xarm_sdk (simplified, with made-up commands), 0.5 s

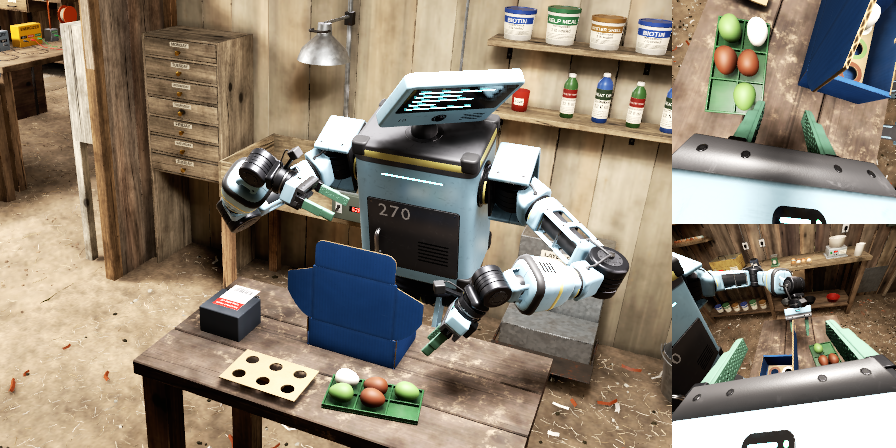R 442 -81 390, -9 94 -32, 99 12 7, 110. L 468 181 114, 8 -56 -83, -100 -8 -4, 52. Base. Camera 1866 527 1032, -84 -36 -40, -41 91 4
right.set_servo_cartesian([441.9, -81.4, 390.1, 167.2, -70.7, 108.9])
right.set_gripper_position(850)
left.set_servo_cartesian([467.7, 180.8, 114.5, -177.5, -34.1, -86.8])
left.set_gripper_position(403)
base.move(0.0, 0.0, 0.0)

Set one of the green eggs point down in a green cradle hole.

right.set_servo_cartesian([441.5, -81.4, 390.5, 167.2, -70.7, 109.0])
left.set_servo_cartesian([545.5, 170.6, 82.0, -180.5, -47.9, -77.2])
base.move(-0.2, 0.0, 0.0)
